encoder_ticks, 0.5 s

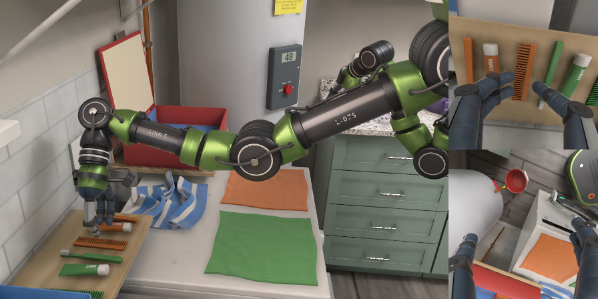R joints -7 7 141 -23 -100 -157, 483 -213 193, 21 1 -98, -87 47 -18, 126, tips 0 -75 146, 12 74 147, -12 74 147. L joints 31 52 51 -41 -104 -93, 603 622 107, 1 0 -100, -62 79 0, 24, tips 0 21 145, 12 -20 146, -12 -20 146. Torso joints 605. Base. Camera -85 963 628, 62 -67 -42, -73 -68 1
1967,2123,3657,1792,907,266,126,0,-75,146,12,74,147,-12,74,147,2406,2634,2631,1583,867,991,24,0,21,145,12,-20,146,-12,-20,146,605,0,0,2048

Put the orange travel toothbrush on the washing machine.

1967,2123,3657,1792,907,266,126,0,-75,146,12,74,147,-12,74,147,2406,2636,2629,1583,868,991,125,0,72,147,12,-69,148,-12,-69,148,605,0,0,2048
